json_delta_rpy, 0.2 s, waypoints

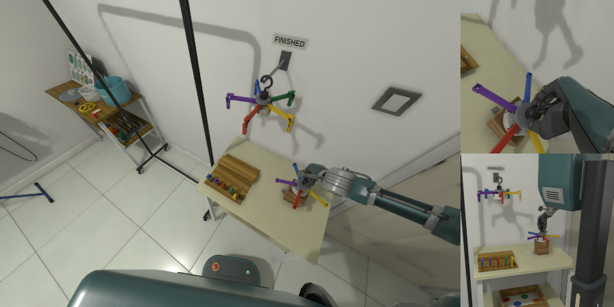R 477 -285 175, -1 0 -100, 99 -12 -1, 21, tips 15 28 124, 21 64 126, 4 63 125, -12 58 122, -28 60 109. Base. Camera 126 4 787, 60 8 -80, 13 -99 0

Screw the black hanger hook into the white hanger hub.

{"arm": {"position": {"x": 0.7, "y": -0.2, "z": 0.4}, "rotation": {"roll": 0.1, "pitch": 0.1, "yaw": -13.5}, "grip": 0.06, "thumb": {"thumb_x": 1.0, "thumb_y": 11.8, "thumb_z": -2.8}, "index": {"index_x": -0.4, "index_y": -9.2, "index_z": -2.2}, "middle": {"middle_x": 0.1, "middle_y": -4.1, "middle_z": -0.8}, "ring": {"ring_x": 0.0, "ring_y": -0.7, "ring_z": 0.0}, "little": {"little_x": 0.1, "little_y": 0.4, "little_z": 0.0}}, "base": {"forward": -0.1, "left": -0.1, "turn_left": 0.0}}
